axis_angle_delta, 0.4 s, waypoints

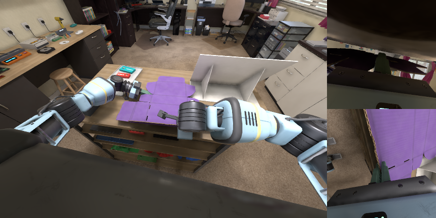R 418 -9 77, 40 7 -91, 91 12 41, 3. L 638 202 22, 15 -90 -41, 99 17 1, 0. Base. Head 12 51. Camera 160 16 503, 62 13 -78, 21 -98 0

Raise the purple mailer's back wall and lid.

right position: -0.4 0.1 -4.1; rotation: 0.00 0.00 1.00 0.5; gripper: 2.2
left position: 0.0 -0.3 0.0; rotation: -0.34 -0.30 -0.89 0.1
base: 0.0 0.0 0.0
